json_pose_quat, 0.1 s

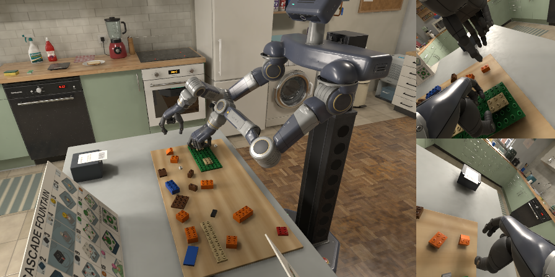R 585 -200 109, 0 0 -100, 91 -41 0, 54, tips 15 12 124, 24 82 125, 6 82 125, -10 40 66, -21 39 60. L 476 -141 26, -2 -15 -99, -100 0 2, 19, tips 17 -23 107, 17 -68 107, 6 -45 63, -10 -43 56, -22 -42 51. Base. Camera 767 972 699, -25 -84 -47, -95 30 -3
{"right": {"position": [0.585, -0.200, 0.109], "rotation": [0.001, -0.839, -0.544, 0.001], "gripper": 0.054, "thumb": [0.015, 0.012, 0.124], "index": [0.024, 0.082, 0.125], "middle": [0.006, 0.082, 0.125], "ring": [-0.010, 0.040, 0.066], "little": [-0.021, 0.039, 0.060]}, "left": {"position": [0.476, -0.141, 0.026], "rotation": [0.059, 0.705, -0.706, 0.048], "gripper": 0.019, "thumb": [0.017, -0.023, 0.107], "index": [0.017, -0.068, 0.107], "middle": [0.006, -0.045, 0.063], "ring": [-0.010, -0.043, 0.056], "little": [-0.022, -0.042, 0.051]}, "base": [0.000, 0.000, 0.000]}

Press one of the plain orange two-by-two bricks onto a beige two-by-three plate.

{"right": {"position": [0.596, -0.152, 0.096], "gripper": 0.055, "ring": [-0.010, 0.041, 0.066], "little": [-0.021, 0.039, 0.059]}, "left": {"position": [0.482, -0.090, 0.035], "rotation": [0.054, 0.694, -0.717, 0.039], "gripper": 0.033, "thumb": [0.015, -0.015, 0.108], "index": [0.016, -0.079, 0.109], "middle": [0.006, -0.045, 0.070], "ring": [-0.010, -0.041, 0.061], "little": [-0.021, -0.040, 0.056]}}
